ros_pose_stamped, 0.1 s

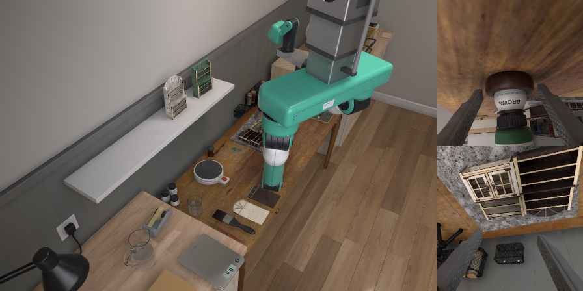R 599 -266 164, 48 -5 -87, 1 100 -5, 80. L 311 -126 23, 53 -55 -65, 72 69 0, 80. Base. Camera -696 928 1395, 63 -43 -65, -56 -83 0
right_pose: {position: {x: 0.5992, y: -0.2655, z: 0.1638}, orientation: {x: 0.000, y: 0.968, z: -0.028, w: 0.250}}
right_gripper: {position: 0.0800}
left_pose: {position: {x: 0.3110, y: -0.1262, z: 0.0229}, orientation: {x: 0.355, y: 0.835, z: -0.165, w: 0.386}}
left_gripper: {position: 0.0797}
base: {forward: 0.0000, left: 0.0000, turn_left: 0.000}

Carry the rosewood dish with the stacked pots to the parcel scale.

right_pose: {position: {x: 0.5991, y: -0.2654, z: 0.1638}, orientation: {x: -0.001, y: 0.968, z: -0.028, w: 0.250}}
left_pose: {position: {x: 0.3110, y: -0.1262, z: 0.0168}, orientation: {x: 0.355, y: 0.834, z: -0.167, w: 0.389}}
